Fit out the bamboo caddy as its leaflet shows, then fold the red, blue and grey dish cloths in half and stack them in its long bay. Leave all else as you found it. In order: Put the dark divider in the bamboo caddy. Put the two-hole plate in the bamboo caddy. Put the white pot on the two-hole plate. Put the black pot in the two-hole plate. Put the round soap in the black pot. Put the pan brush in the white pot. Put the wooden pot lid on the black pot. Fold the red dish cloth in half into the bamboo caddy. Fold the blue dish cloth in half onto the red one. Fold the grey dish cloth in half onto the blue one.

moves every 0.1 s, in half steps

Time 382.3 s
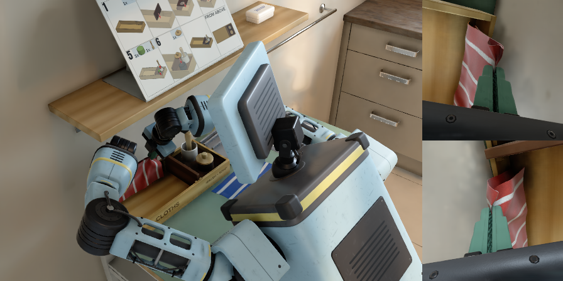C538 R440736532464587533564549440002e532694541 L412735502464587534437451560003e434678406

R511514488497502495500 L512514490498500497500
R514512489 L514512489498500497500
R515512486498500497500 L515510486497500495500
R513512487495500496500 L515512486495500496500
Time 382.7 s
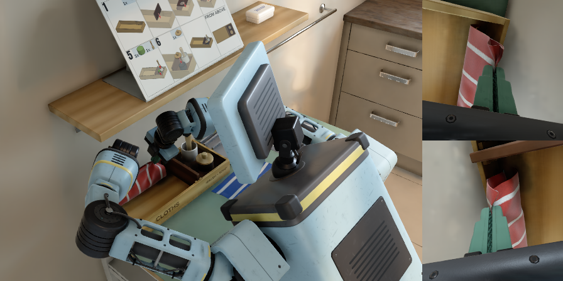C538 R443739530467589532565546439002e532695542 L414738499467589532435454561003e433678405

R513512487495500496500 L513512487495500496500
R514512489497500495500 L513512487495500496500
R514512489497500495500 L513512487
R513512487495500496500 L513512487498500497500
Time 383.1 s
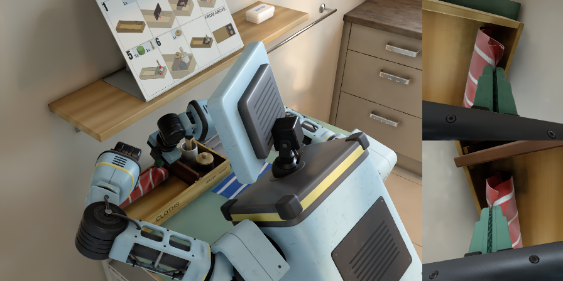C538 R446741527470591529566542438002e533697543 L417740496469590529434457562003e433678404

R513512487496500498500 L513512487497500495500
R513512487498500497500 L514512489495500496500
R513512487497500495500 L514512489495500496500
R513512487497500495500 L513512487495500496500
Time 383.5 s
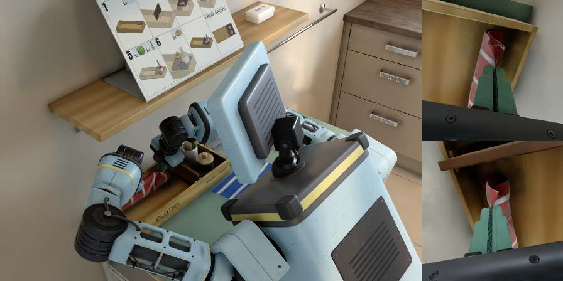C538 R449744524472592527567539437002e533698543 L420743494472592526433461563003e433679403

R514512489495500496500 L513514487497500495500
R514514489495500496500 L513514487497500495500
R512514490497500495500 L512514490497500495500
R511514488497500495500 L512514490495500496500
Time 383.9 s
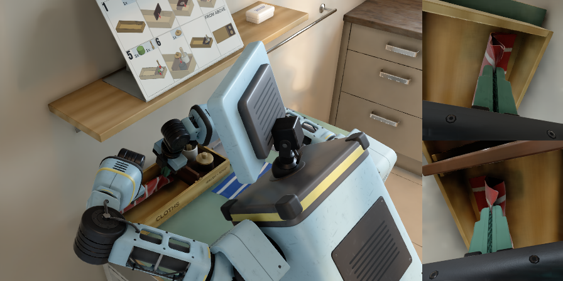C538 R451746522475594524568535436002e534700544 L423746491475594524432465564003e433679402

R511514488495500496500e501500502 L511516488495500496500
R512516490495500496500 L512514490495500496500
R512516490495500496500 L512514490497500495500
R511516488497500495500 L512516490497500495500
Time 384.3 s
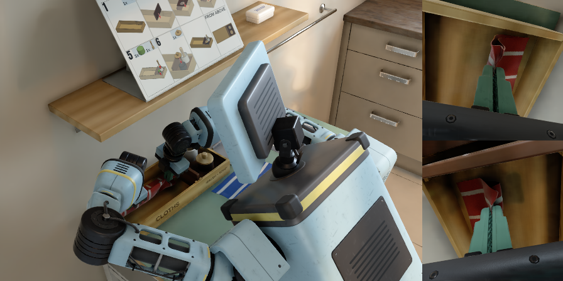C538 R454750519478595521569530435002e534701545 L426749489478595521431470565003e432680401

R510514489497500495500 L511516488497500495500
R511514488497500495500 L511516488495500496500
R512516490495500496500 L511516491495500496500
R511516491495500496500 L511516491495500496500e495512496
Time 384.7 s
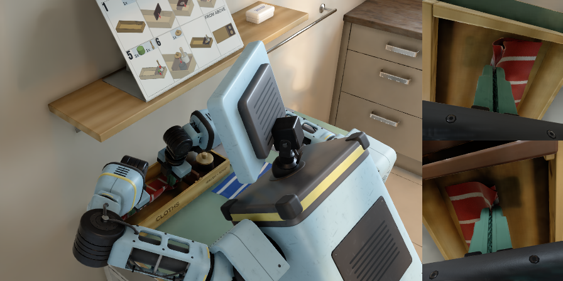C538 R456753517481596518570527434002e534702545 L428752486481596518430474566003e432681401

R509518492 L511516491
R508518490498500497500 L509518492498500497500
R509516492498500497500 L509516492498500497500
R509516492498500497500 L509518492498500497500
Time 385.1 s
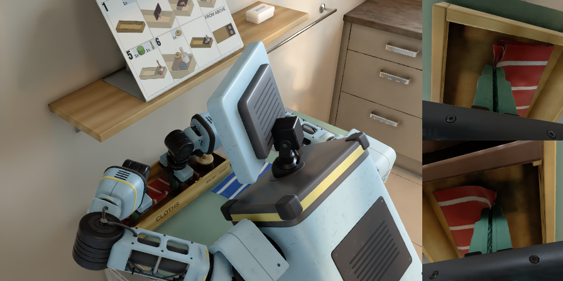C538 R458757515483597516571523433002e534705546 L430756484483597516429477567003e431683401

R509516492496500498500 L509518492498500497500
R509516492496500498500 L507516493496500498500
R506512494 L506512494
R503508498499500498500 L504508495499500498500
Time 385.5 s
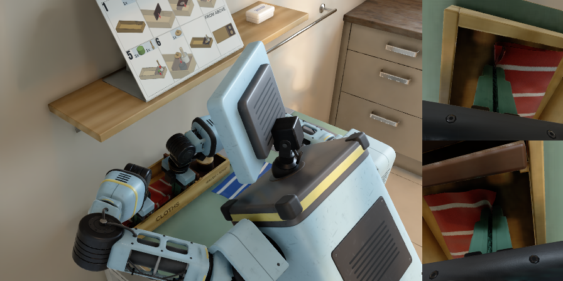C538 R460760513484598514571521433002e534707546 L432759483484598514429479567003e431684401

R502504499
hold
hold
R500500500500500500516 L501498502500500500515
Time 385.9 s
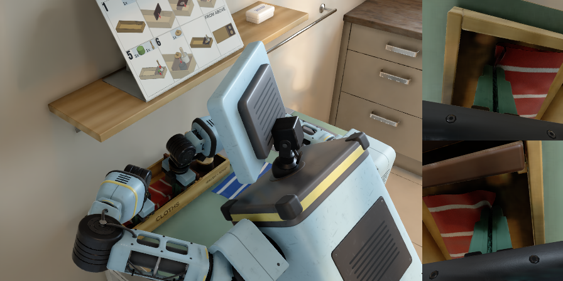C538 R460760513485598514571521433002e534707546 L432760482485598514429479567003e431684400

hold
L500498500
hold
hold
hold
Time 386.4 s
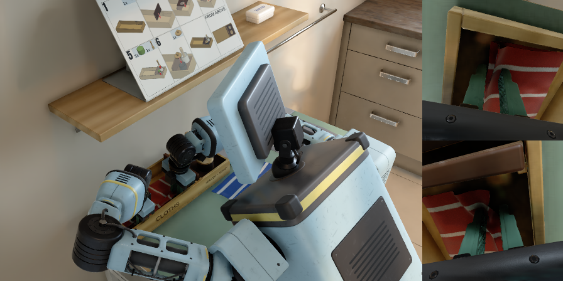C538 R460760513485598514571521433018e534707546 L432759482485598514429479567018e431684400

R502496499499500498500 L502496499
R503492498498500497500 L503492498499500498500
R504486495497500495500 L505486497495500496500
R506482494494500494500 L506482494494500494500
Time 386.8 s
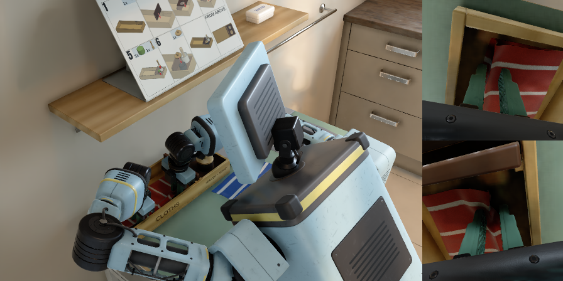C538 R461758513487598513572518433018e534706546 L432758482486598513428481567018e431683400

R506478494495500496500 L506478494494500494500
R505474497495500496500 L502476496497500495500
R502474499e497480495 L502474499498500497500
R500476500498500497500 L500474500498500497500
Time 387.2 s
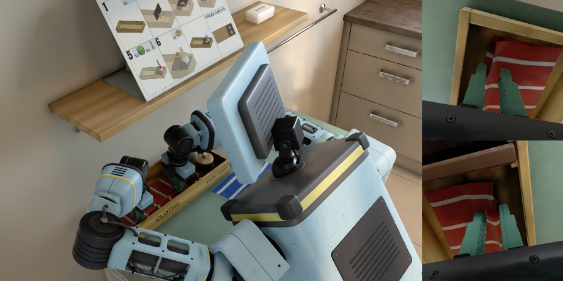C538 R462753512490599509572514432018e534704546 L433752481490599510428486568018e432681400

R499474498498500497500 L500474500496500498500
R501474497 L500474500496500498500
R502474499498500497500 L500474500498500497500
R501474502 L500474500498500497500
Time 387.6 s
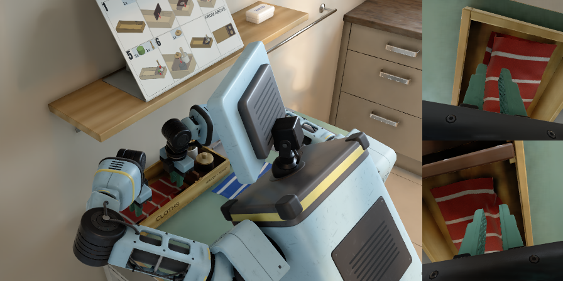C538 R462747512492599507572511432018e534701544 L433746481492599508428489568018e433679400

R500476500496500498500 L502476499
R500478500 L503478501499500498500
R500484500499500498500 L501484502498500497500
R500488500 L498490501
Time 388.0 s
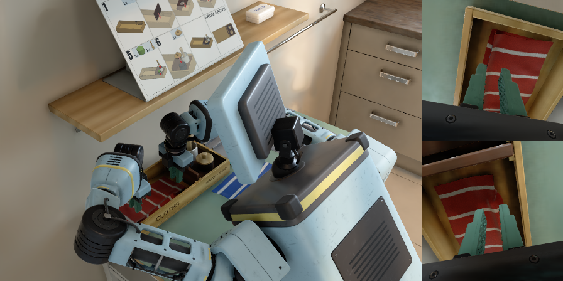C538 R462743512493600506572509432018e533699544 L433742481494600506427491568018e433678401

L499496498
hold
L500500500
hold
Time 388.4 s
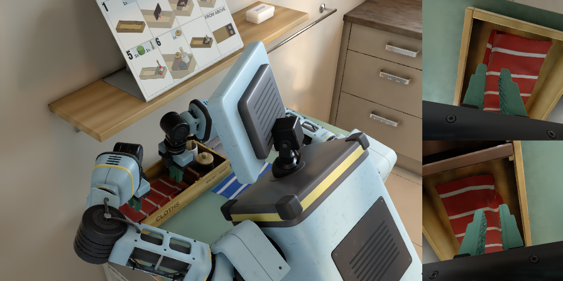C538 R462742512494600506572509432018e533699544 L433742481494600506427492568018e434677401

R502500499 L502500499500500500503
R508500495499500498500 L508500495
R517498489499498498506 L517498489499498498504
R529496482499498498500 L532496480
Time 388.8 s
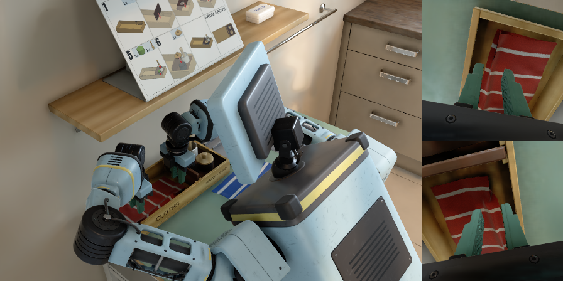C538 R464742510494600506573508432024e534699544 L436741479495600506427492568025e434677400

R541496474496498498505 L546496471496498498505
R551496468495496496500e519494519 L555494468496496498500
R555496468497496495504 L560496467497496495504e502498480
R555498475497496495500 L560498472497496495500
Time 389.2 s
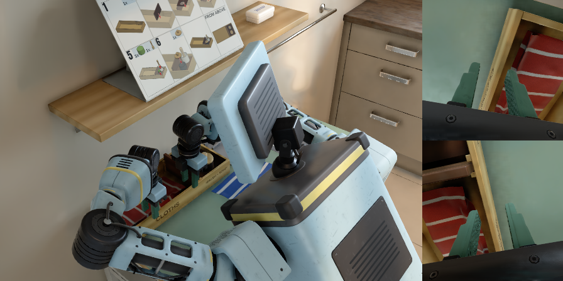C538 R475741504497600503575505434033e537698548 L448741472497600503425495566034e435675395

R557504481498496497504 L562504478497496495504
R559508489498496497500 L565506487498496497500
R560512493498496497504 L566510492498496497504
R561514495498496497500 L567512493
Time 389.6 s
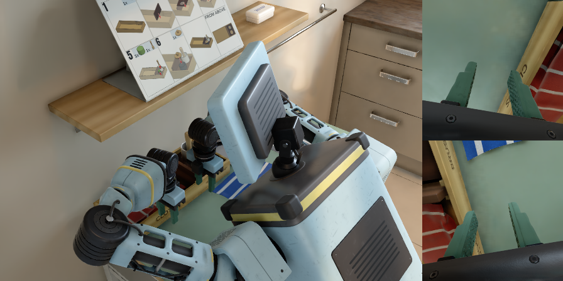C538 R488743501498600502577502436041e542699553 L461742469499600501423498564042e436673396

R561514495498496497503 L565514494499496498503
R559512496498496497500 L563514495499496498500
R553512497 L559512496498496497500
R539510499499498498500 L546508497
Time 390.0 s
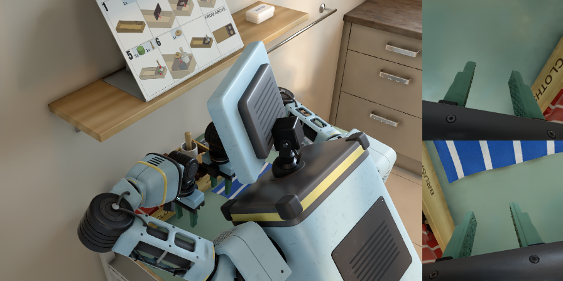C538 R500746500500600500578501438044e548702558 L474745468500600500421500562045e438670401

R525506498499498498500e513500509 L529506498499498498500
R511502498e509496506
hold
R500500500 L500500500
hold
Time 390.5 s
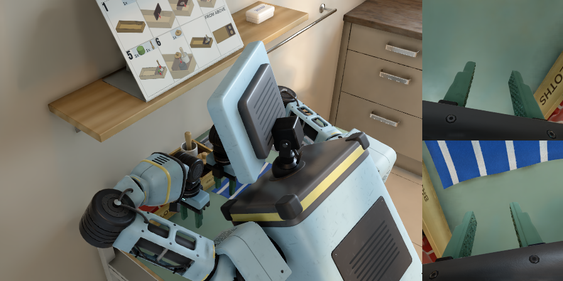C538 R502746500500600500579500438044e550701559 L477745467500600500421500561045e438668403

hold
B500497500
B499493500
B499488500
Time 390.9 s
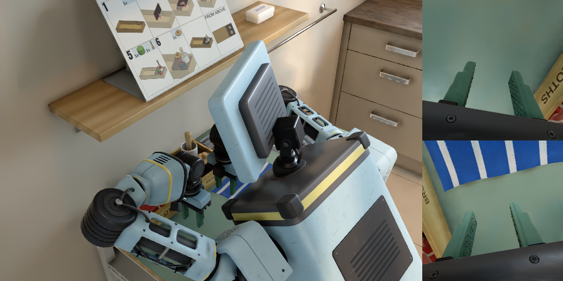C538 R503746501500600500579500438044e551702560 L477746468500600500421500561045e439668404

B499483500
B499479500
B498475501
B498471501
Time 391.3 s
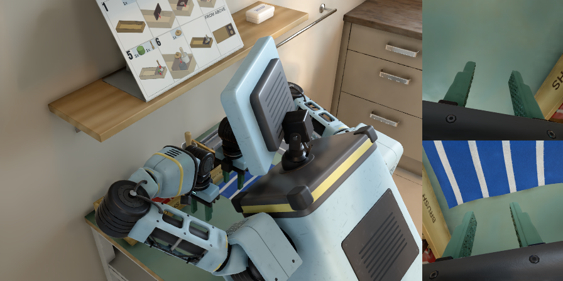C538 R510746508500600500579500438044e557702566 L485746475500600500421500561045e446668410

B498468501
B498466500
B498464500
B498462500
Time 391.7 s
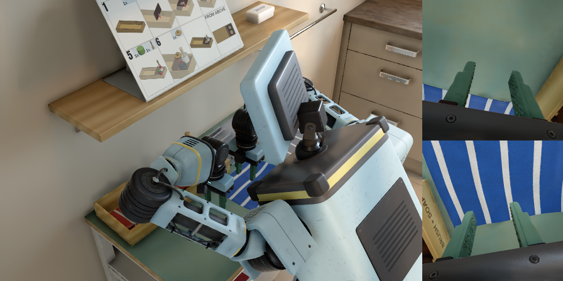C538 R521746518500600500579500439044e568702576 L496746485500600500421500561045e456668420

B497462501
B497463501
B498464501
B498465500
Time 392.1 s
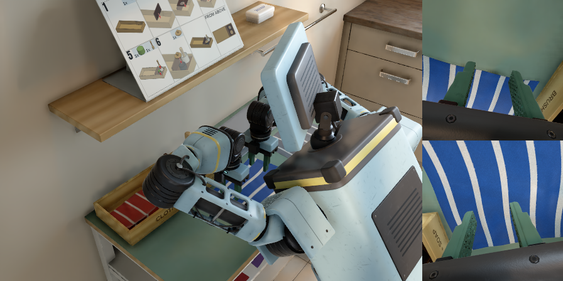C538 R533746529500600500579500439044e579702587 L508745496500600500421500561045e468668430

B498467500
B498470500
B498473501
B498477501
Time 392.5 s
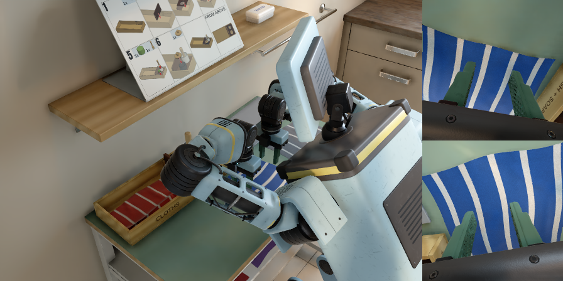C538 R542746537500600500579500439044e589702596 L517745504500600500421500561045e478668439

B499481500
B499486500
B499491500
hold
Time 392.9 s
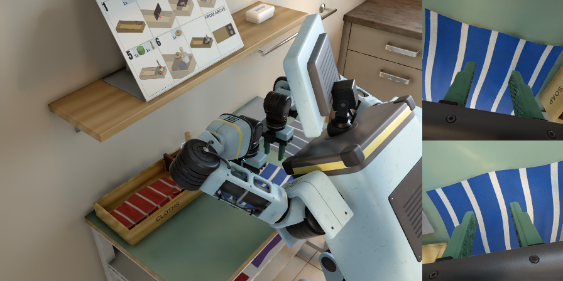C538 R546746541500600500579500439044e594702600 L521745508500600500421500561045e483668444

hold
hold
hold
hold
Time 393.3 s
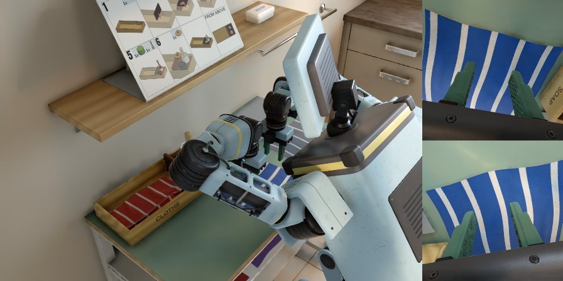C538 R546746541500600500579500439044e594702600 L521745508500600500421500561045e483668444

R500506500 L500506500
R500514500 L500514500
R502526499 L500526500e488522510
R502536499500502500500 L501536502500502500500e480536513
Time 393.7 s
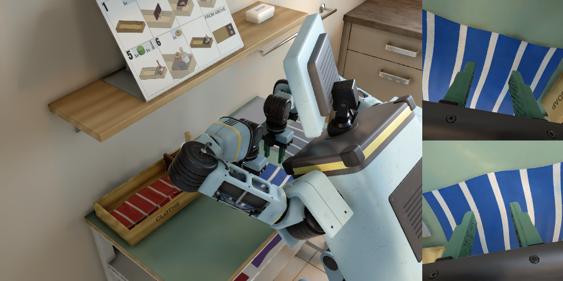C538 R546750541500600500579500439044e594703600 L521749508500600500421500561045e482670445

R502542499 L500544500e484534515
R503544498 L500546500e488526515
R503542498 L500544500500502500500e486532516
R502540499 L500540500e484538512
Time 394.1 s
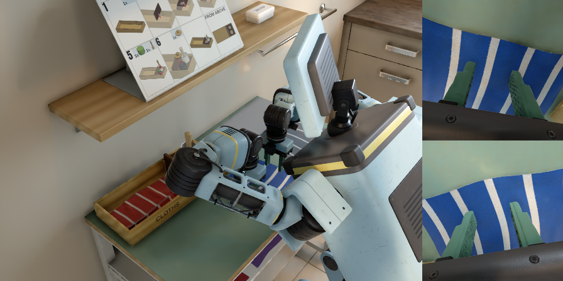C538 R547759540500600500579500438044e594708601 L521759508500600500422500562045e478677448

R500530500500502500500 L500530500e486534509
R502518499 L500518500
R502508499 L502508499
hold
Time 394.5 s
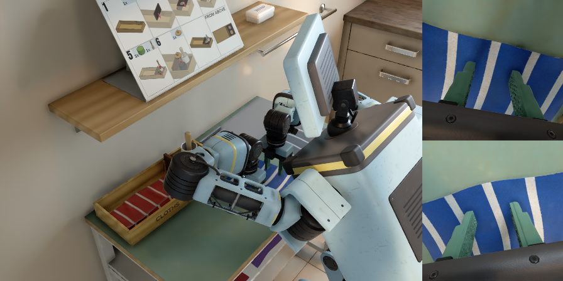C538 R547763540500600500578500438044e594711601 L521762508500600500422500562045e476682449

L500500500
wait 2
R500502500 L500502500
R498504501 L500504500
R500504500 L500506500
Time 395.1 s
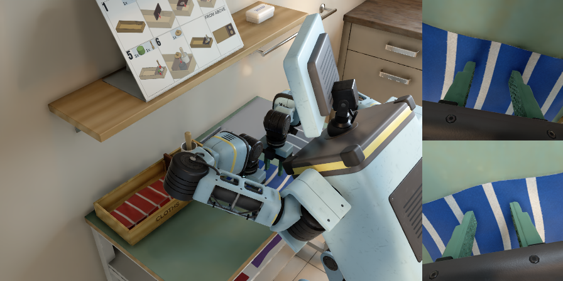C538 R547763540500600500578500438044e594711601 L521763508500600500422500562045e476682450

R500504500 L500506500
R500506500 L500504500
R500506500 L500504500
R500504500 L500506500
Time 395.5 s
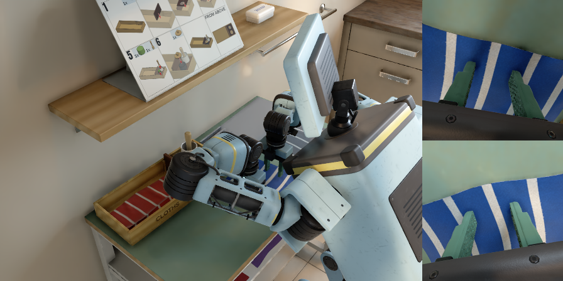C538 R547764540500600500578500438044e594712601 L521763508500600500422500562045e476683450

R500504500
R500506500 L500504500
R500506500500500500494 L500504500501500502494
hold
hold
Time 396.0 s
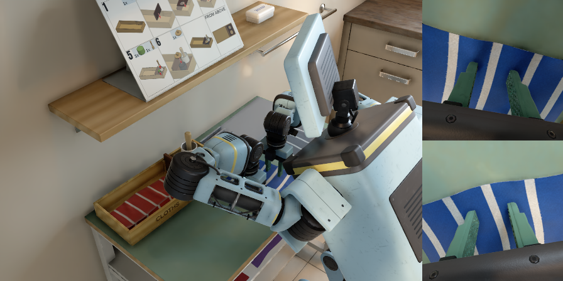C538 R547764540500600500578500438039e594712601 L521763508500600500422500562039e476682450

hold
R498504501501500502493 L497504502500500500493
hold
hold
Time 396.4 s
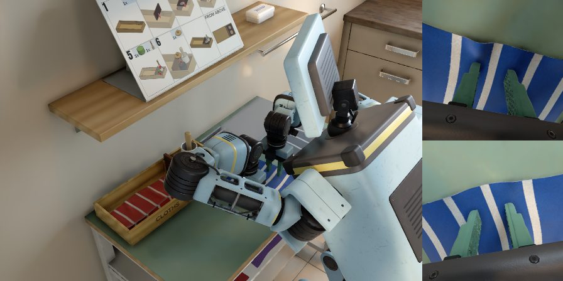C538 R547764540500600500578500438032e594712601 L521763508501600500422501562032e476682450

R497504502500500500500
R497506502500500500493 L498504501501500502493
hold
R498504501501500502493 L498506501501500502493
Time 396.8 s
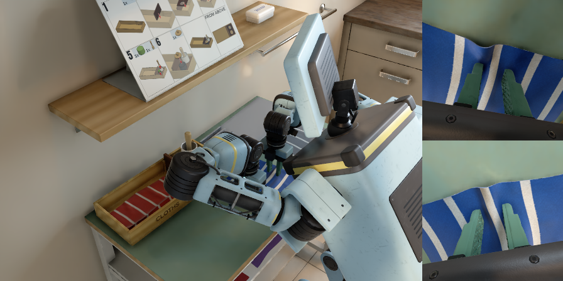C538 R547764540500600500578500438020e594712601 L521763508500600500422500562021e476682450

hold
R498504501500500500493 L497504502500500500493
hold
hold
R499506503
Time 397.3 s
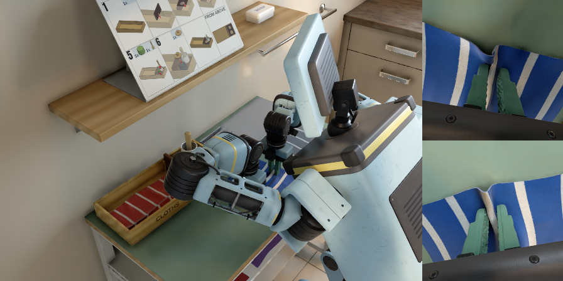C538 R547764540500600500578500438013e594712601 L521763508501600500422501562013e476682450

R499506503500500500495 L497506502501500502495
hold
R497504502 L497504502
hold
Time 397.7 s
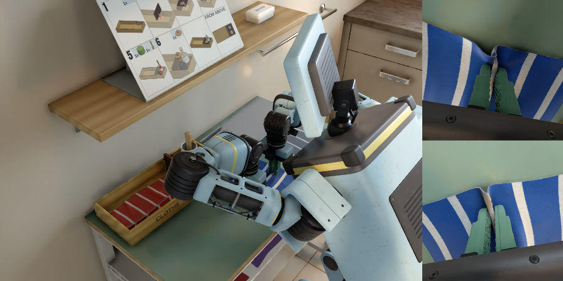C538 R547764540500600500578499438008e594712601 L521763508500600500422500562008e476682450

R498506501
hold
hold
R498504501 L497506502
hold
hold
R498506501 L497504502
hold
hold
hold
hold
R498504501
L497506502
hold
R498506501
L497504502
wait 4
R498504501 L498506501
hold
hold
R498506501 L497504502
hold
hold
hold
L498506501
R498504501
hold
R498506501 L498504501
hold
hold
hold
L498506501
R498504501
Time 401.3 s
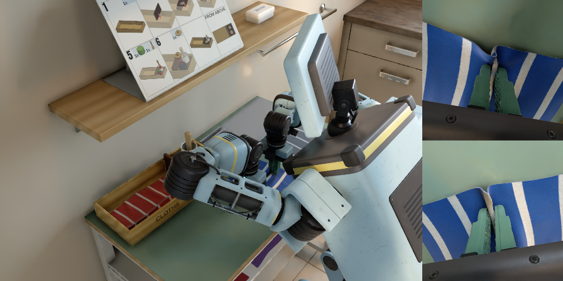C538 R547764540500600500578500438008e594712601 L521763508500600500422500562008e476682450

hold
L498504501
R498506501
hold
L498506501
hold
hold
hold
R498504501 L498504501
hold
hold
R498506501 L498506501
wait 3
L498504501
hold
hold
R498504501
hold
R498502501 L498502501
hold
R498500501 L498500501
hold
R498498501 L498498501
hold
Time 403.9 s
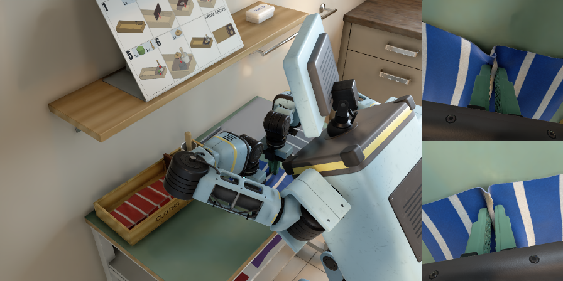C538 R547764540500600500578500438008e594712601 L521763508500600500422500562008e477682450

R500498500
L500498500
R500498500
L500498500
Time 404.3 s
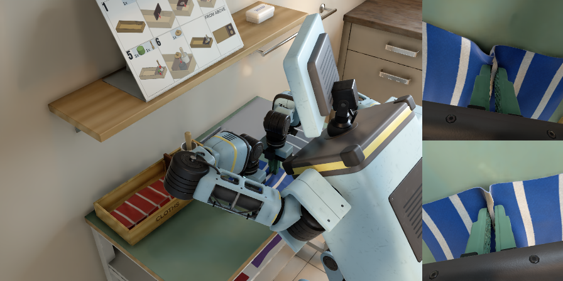C538 R547764540500600500578500438008e594712601 L521763508500600500422500562008e477682450

R500498500 L500498500
hold
hold
hold
R500498500 L500498500
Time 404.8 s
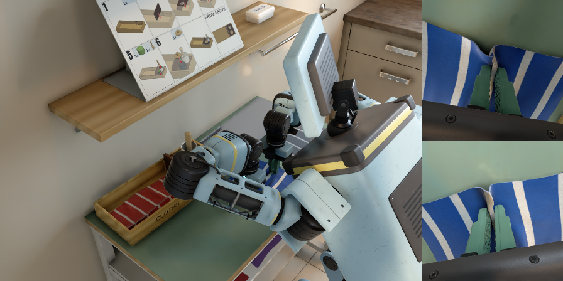C538 R547764540500600500578500438008e594712601 L521763508500600500422500562008e477681450

R500494500 L500496500
R500490500 L500490500
R500486500 L500486500
R500484500 L500484500
